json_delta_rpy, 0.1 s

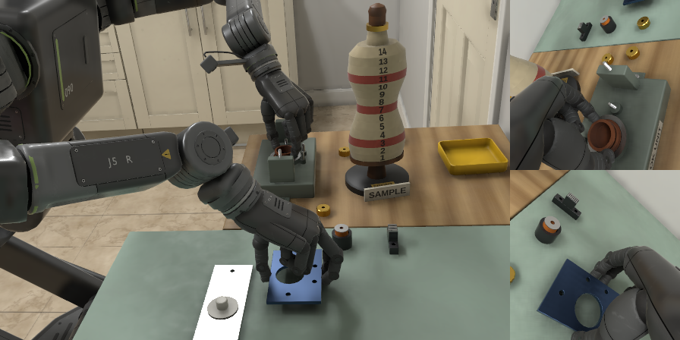R 505 -329 25, 2 0 -100, 100 -2 2, 65, tips 15 6 125, 23 86 125, 6 86 125, -10 43 56, -22 42 51. L 476 -9 55, 0 0 -100, -70 71 0, 22, tips 15 -19 124, 15 -70 125, 7 -44 74, -10 -40 66, -22 -39 59. Base. Camera 560 -923 518, -14 87 -48, 99 10 -10

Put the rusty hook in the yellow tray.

{"right": {"grip": 0.52}, "left": {"grip": 0.05, "thumb": {"thumb_x": 0.1, "thumb_y": -3.1, "thumb_z": -0.7}, "index": {"index_x": 0.5, "index_y": 3.3, "index_z": -0.8}, "ring": {"ring_x": 0.0, "ring_y": 0.0, "ring_z": -1.0}, "little": {"little_x": 0.5, "little_y": 0.0, "little_z": -1.0}}}
